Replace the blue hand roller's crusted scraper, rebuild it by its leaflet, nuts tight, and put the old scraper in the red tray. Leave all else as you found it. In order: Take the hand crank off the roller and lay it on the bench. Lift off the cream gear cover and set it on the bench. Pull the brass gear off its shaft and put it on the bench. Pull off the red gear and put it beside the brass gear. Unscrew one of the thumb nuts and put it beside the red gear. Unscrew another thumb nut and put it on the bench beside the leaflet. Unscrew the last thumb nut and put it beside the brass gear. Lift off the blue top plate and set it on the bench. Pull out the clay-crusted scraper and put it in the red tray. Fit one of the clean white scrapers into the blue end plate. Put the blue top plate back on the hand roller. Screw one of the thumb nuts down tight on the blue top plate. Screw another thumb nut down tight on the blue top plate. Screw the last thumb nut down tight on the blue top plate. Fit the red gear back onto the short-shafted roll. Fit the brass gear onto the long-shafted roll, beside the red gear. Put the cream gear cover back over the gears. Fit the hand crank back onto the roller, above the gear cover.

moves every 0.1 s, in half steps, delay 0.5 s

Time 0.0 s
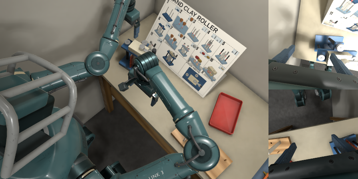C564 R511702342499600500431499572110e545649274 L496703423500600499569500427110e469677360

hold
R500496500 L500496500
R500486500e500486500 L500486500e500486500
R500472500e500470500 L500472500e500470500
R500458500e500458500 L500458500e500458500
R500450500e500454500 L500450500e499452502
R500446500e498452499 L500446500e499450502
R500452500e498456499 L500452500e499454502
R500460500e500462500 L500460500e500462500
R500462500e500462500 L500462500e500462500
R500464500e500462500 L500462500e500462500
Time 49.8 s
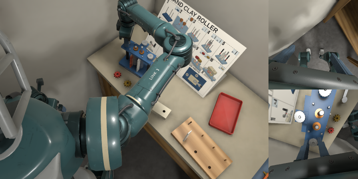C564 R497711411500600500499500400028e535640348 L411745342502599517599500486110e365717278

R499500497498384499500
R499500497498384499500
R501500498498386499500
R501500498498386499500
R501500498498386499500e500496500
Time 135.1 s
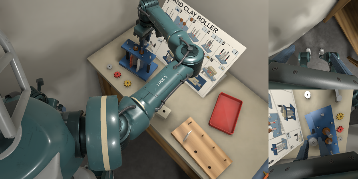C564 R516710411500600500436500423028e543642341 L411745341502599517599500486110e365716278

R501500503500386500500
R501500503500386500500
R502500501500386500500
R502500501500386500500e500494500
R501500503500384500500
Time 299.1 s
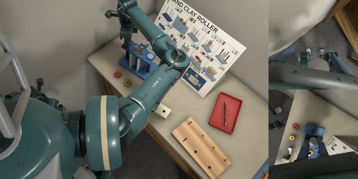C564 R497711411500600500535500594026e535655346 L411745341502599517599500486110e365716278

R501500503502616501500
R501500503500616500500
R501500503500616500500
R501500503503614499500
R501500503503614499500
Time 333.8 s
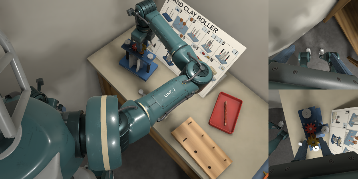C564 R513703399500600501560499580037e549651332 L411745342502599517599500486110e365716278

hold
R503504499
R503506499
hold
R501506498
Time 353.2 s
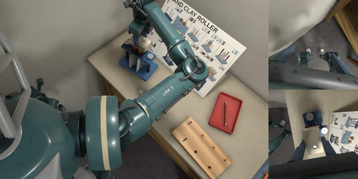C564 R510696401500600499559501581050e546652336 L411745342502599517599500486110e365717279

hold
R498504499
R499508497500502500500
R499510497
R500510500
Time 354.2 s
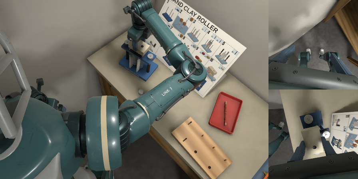C564 R509703401500600500560500580050e546654335 L411745342502599517599500486110e365717279

R500512500
R500512500
R500512500
hold
R501504498
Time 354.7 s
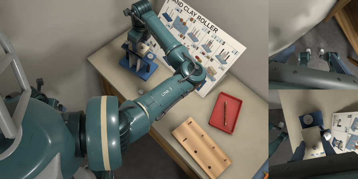C564 R509706401500600500560500580050e546655335 L411745342502599517599500486110e365717279

hold
hold
R500500500
hold
hold
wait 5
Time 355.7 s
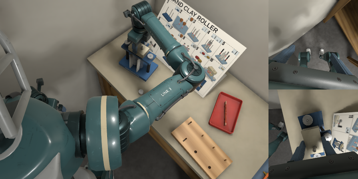C564 R509708402500600500560500580050e546656335 L411745342502599517599500486110e365717279

R500500500500500500517
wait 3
R500494500
R501476498
R501456496
R500446487
R501450475500500500496
R504470455
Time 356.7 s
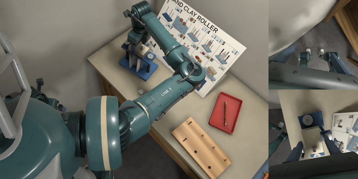C564 R509708402500600500560500580067e546656335 L411745342502599517599500486110e365717279

R506496436498500499496
R508520418
R507538411500500500496
R505556415
R506570425499500502496
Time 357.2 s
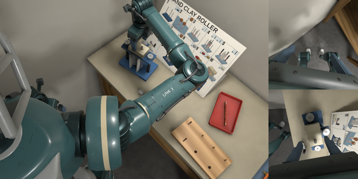C564 R510697398500600501560500580063e549652332 L411745342502599517599500486110e365717279

R505584440
R504594453497500501496
R503596463
R503590469500498500496
R502570477
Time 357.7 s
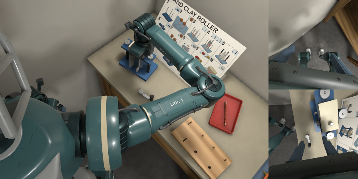C564 R512704379500600501560499580055e558651319 L411745341502599517599500486110e365717279

R501546485500500500497
R501524492
hold
hold
hold
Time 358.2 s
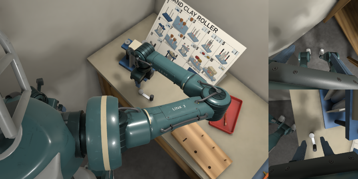C564 R513729366500600500560500580043e560654310 L411745342502599517599500486110e365717279

R500516500
R500532500
R500544500
R500544500
R498542499
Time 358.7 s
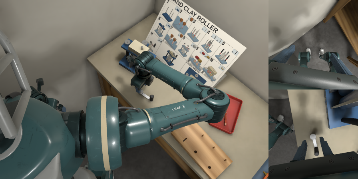C564 R513734365500600500560500580040e560655310 L411745342502599517599500486110e365717279

R500534500
R500520500
hold
hold
R500500500500500500495
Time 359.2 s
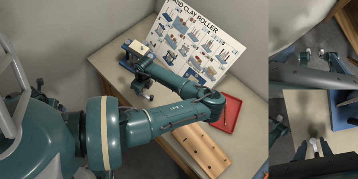C564 R513744364500600500560500580040e559659312 L411745342502599517599500486110e365717279

hold
R500500500500500500495
hold
R500500500500500500495
hold
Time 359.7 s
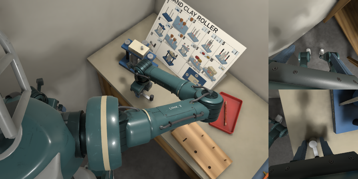C564 R513746364500600500560500580040e558660312 L411745342502599517599500486110e365717279

R500500500500500500495
hold
R500500500500500500495
hold
R500500500500500500495
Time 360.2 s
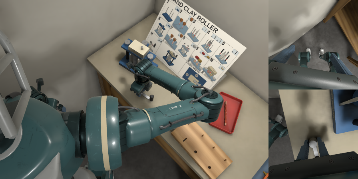C564 R513746364500600500560500580027e558660312 L411745342502599517599500486110e365717279

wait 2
R501478504
R500452511
R501424522
R499408525
R500398530500500500500
R501398532e502472511
R500400534
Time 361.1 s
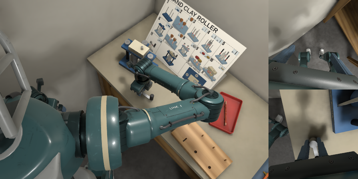C564 R513744365500600500560500580024e558660312 L411745342502599517599500486110e365717279

R502400537500500500504
R500402540
R500408547
R502426566
R502448584
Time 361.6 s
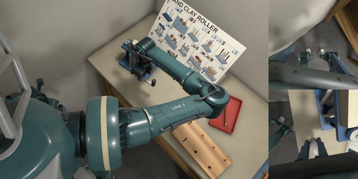C564 R513716373500600500560500580024e560652314 L411745341502599517599500486110e365717279

R502478584
R500502572
R499524549
R500532523
R502524507
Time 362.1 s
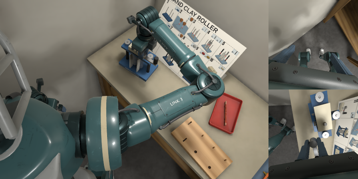C564 R513696386499600500560501580024e556651322 L411745341502599517599500486110e365717279

hold
hold
R500500500
hold
R500504500
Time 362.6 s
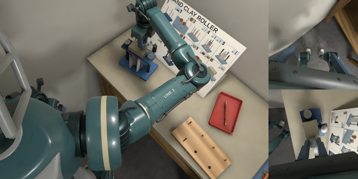C564 R513699399499600500560500580024e548653333 L411745342502599517599500486110e365717279

R498510499
R498512499
R500512500
R500510500
R500512500
R500512500
R500512500
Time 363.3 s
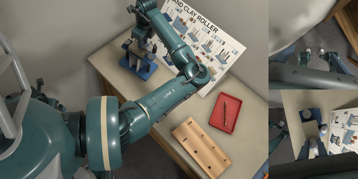C564 R513701399499600500560500580024e548654333 L411745342502599517599500486110e365717279

R500510500
R500510500
hold
hold
R500500500
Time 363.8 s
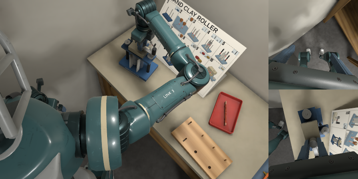C564 R513704399499600500560500580024e548655333 L411745342502599517599500486110e365717279

hold
hold
hold
R502500501500500500517
hold
hold
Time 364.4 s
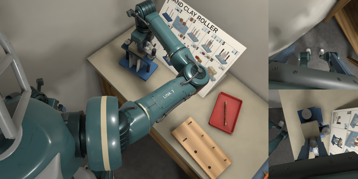C564 R513705399499600500560500580024e548655333 L411745342502599517599500486110e365717279

hold
hold
R500484500
R500462500
R497436490
R494420475
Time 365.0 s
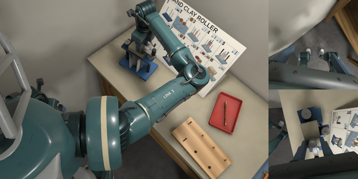C564 R513705399499600500560500580041e548655333 L411745342502599517599500486110e365717279

R488420451
R483432430501500498500
R482442419
R483448417
R484458433
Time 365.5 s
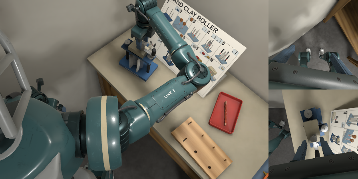C564 R512693397499600500560500580041e549652332 L411745342502599517599500486110e365717279

R488470451
R494484475
R497494490
R499500497
R500502500498500499500
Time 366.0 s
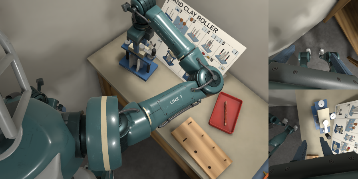C564 R508678378500600501560499580041e556647324 L411745341502599517599500486110e365717279

hold
hold
hold
hold
hold
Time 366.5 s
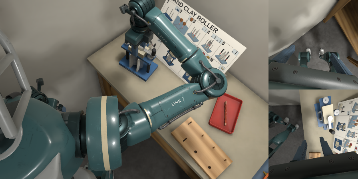C564 R507676375500600501560499580041e556646323 L411745342502599517599500486110e365717279

hold
hold
hold
hold
hold
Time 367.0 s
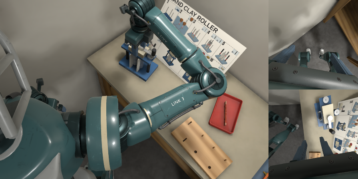C564 R508676375500600500560500580041e556646323 L411745342502599517599500486110e365717279

hold
hold
hold
hold
hold
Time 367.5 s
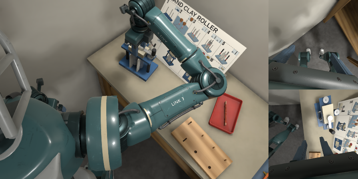C564 R508676375500600500560500580041e556646323 L411745342502599517599500486110e365717279

done
